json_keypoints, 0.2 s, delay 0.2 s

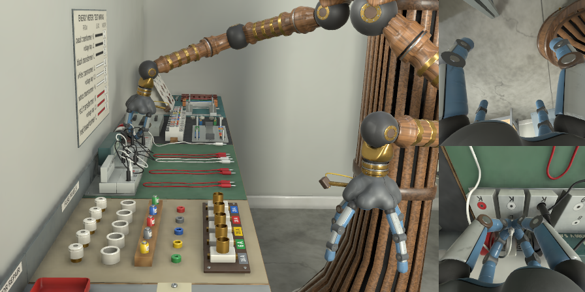R 837 -402 65, 21 -2 -98, 68 72 13, 7, tips 0 -13 176, 11 0 175, 1 14 177, -16 -1 177. L 158 597 51, 0 0 -100, 45 -89 0, 195, tips 0 110 179, 110 0 179, 0 -110 179, -110 0 179. Base. Camera 550 1700 576, -3 -97 -25, -100 3 3
{"right": {"points": [810.9, -400.0, 181.8, 827.2, -412.2, 62.8, 845.8, -392.7, 66.4], "thumb": [0.0, -13.2, 175.5], "index": [11.4, 0.1, 174.7], "middle": [1.0, 13.7, 176.9], "ring": [-15.9, -0.6, 177.1]}, "left": {"points": [157.2, 597.8, 170.7, 206.1, 501.3, 51.0, 109.1, 693.7, 50.3], "thumb": [0.0, 109.8, 178.8], "index": [109.8, 0.0, 178.8], "middle": [0.0, -109.8, 178.8], "ring": [-109.8, 0.0, 178.8]}, "base": [0.0, 0.0, 0.000]}

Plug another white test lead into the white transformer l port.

{"right": {"points": [808.7, -399.9, 183.4, 812.4, -425.1, 61.9, 855.8, -379.6, 70.3], "thumb": [0.0, -30.4, 178.7], "index": [31.0, 0.1, 179.3], "middle": [-0.3, 33.3, 179.5], "ring": [-31.6, 0.2, 179.5]}, "left": {"points": [157.7, 597.2, 171.3, 206.5, 500.8, 51.6, 109.5, 693.1, 51.0]}}
